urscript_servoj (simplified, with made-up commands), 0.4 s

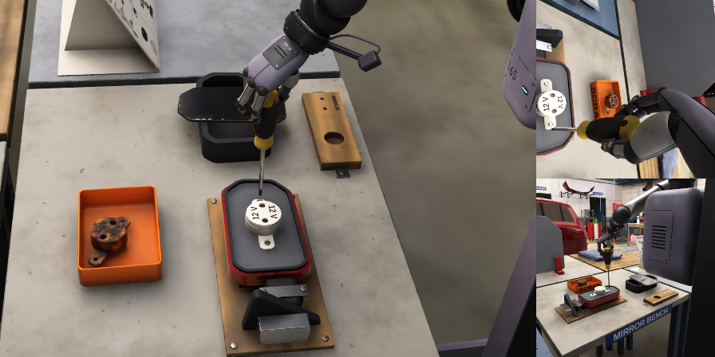R joints 133 39 47 127 67 53 -119, 458 -72 237, 8 -28 -96, 88 47 -6, 25, tips 14 17 105, 20 55 106, 4 54 104, -8 36 47. Torso joints 810. Base. Camera 665 871 969, -17 -73 -67, -98 18 6
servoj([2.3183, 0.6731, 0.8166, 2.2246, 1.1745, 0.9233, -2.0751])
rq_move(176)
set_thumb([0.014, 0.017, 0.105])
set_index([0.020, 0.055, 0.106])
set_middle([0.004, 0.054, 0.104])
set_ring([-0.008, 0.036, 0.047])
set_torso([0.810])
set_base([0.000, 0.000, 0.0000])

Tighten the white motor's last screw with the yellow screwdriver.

servoj([2.3384, 0.7498, 0.7784, 2.2305, 1.1938, 0.7563, -2.3562])
rq_move(223)
set_thumb([0.017, 0.047, 0.095])
set_index([0.018, 0.041, 0.101])
set_middle([0.005, 0.041, 0.098])
